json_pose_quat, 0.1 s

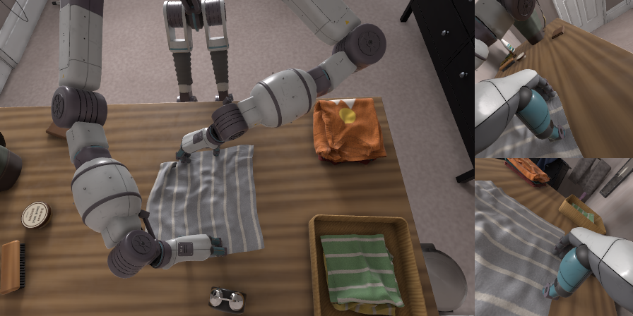R 863 73 800, 0 1 -100, -5 100 1, 80, tips 21 8 153, 30 108 155, 6 108 155. L 541 57 801, 0 -1 -100, -10 99 -1, 80, tips 21 -8 153, 30 -108 155, 6 -108 155. Base. Camera 938 231 1641, -41 -5 -91, 1 100 -6
{"right": {"position": [0.863, 0.073, 0.800], "rotation": [0.001, -0.027, 1.000, 0.007], "gripper": 0.080, "thumb": [0.021, 0.008, 0.153], "index": [0.030, 0.108, 0.155], "middle": [0.006, 0.108, 0.155]}, "left": {"position": [0.541, 0.057, 0.801], "rotation": [0.003, 0.052, -0.999, 0.006], "gripper": 0.080, "thumb": [0.021, -0.008, 0.153], "index": [0.030, -0.108, 0.155], "middle": [0.006, -0.108, 0.155]}, "base": [0.000, 0.000, 0.000]}

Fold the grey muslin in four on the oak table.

{"right": {"position": [0.863, 0.073, 0.796], "rotation": [-0.001, -0.028, 1.000, 0.005], "gripper": 0.081, "thumb": [0.021, 0.007, 0.153], "middle": [0.006, 0.109, 0.155]}, "left": {"position": [0.541, 0.057, 0.798], "rotation": [0.005, 0.052, -0.999, 0.001], "gripper": 0.081, "index": [0.029, -0.108, 0.155], "middle": [0.005, -0.110, 0.155]}}
